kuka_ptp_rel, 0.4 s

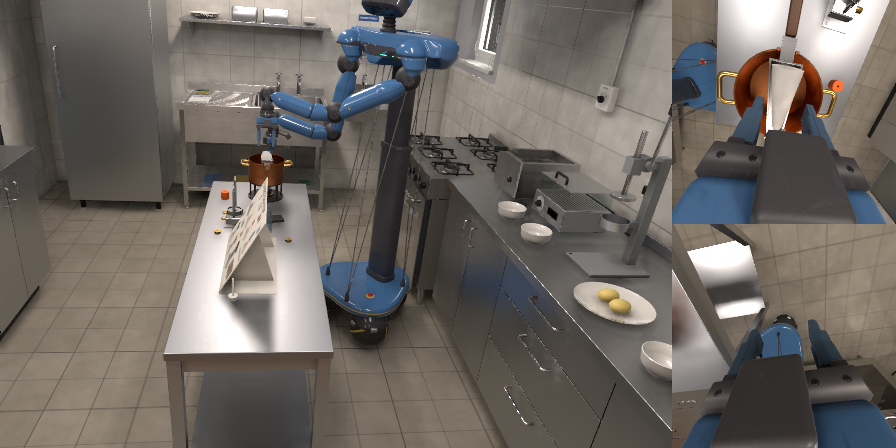R joints 35 3 105 0 -103 -5, 399 -434 83, 7 -4 -100, -50 -87 0, 66. L joints -40 54 52 -16 -107 97, 595 -144 262, 14 21 -97, 88 -48 3, 56. Torso joints 801. Base. Camera 1791 1883 962, -57 -70 -42, -79 60 7

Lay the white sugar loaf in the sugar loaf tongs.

R: PTP_REL {A1 -0.08, A2 0.04, A3 -0.03, A4 -0.04, A5 -0.02, A6 0.07}
L: PTP_REL {A1 -2.05, A2 3.37, A3 6.69, A4 -1.08, A5 -3.29, A6 -0.83}
